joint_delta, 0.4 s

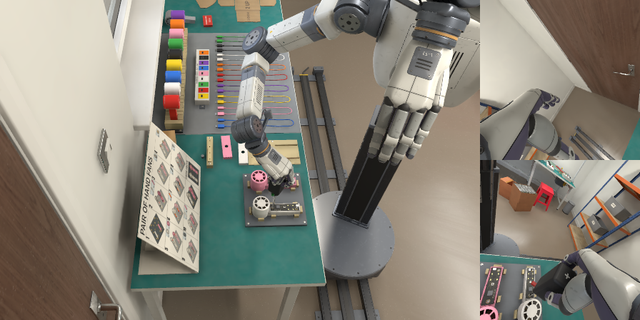R joints -9 49 -9 107 82 -74 -74, 349 -288 220, -2 1 -100, 8 100 1, 35, tips 22 21 124, 23 72 125, 6 70 125, -10 43 55, -22 41 51. L joints 127 -3 -82 49 -95 95 -128, 598 -68 833, 0 0 -100, -100 0 0, 96, tips 15 12 123, 21 -106 124, 4 -106 125, -13 -107 122, -28 -104 102. Torso joints 935. Base. Camera 1110 -102 1342, -55 -23 -80, -41 91 2

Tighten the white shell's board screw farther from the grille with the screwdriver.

R513507494507505483499485t498535488i499481495m499486495r500500500l501499501 L500501500501500500500500 B500500500
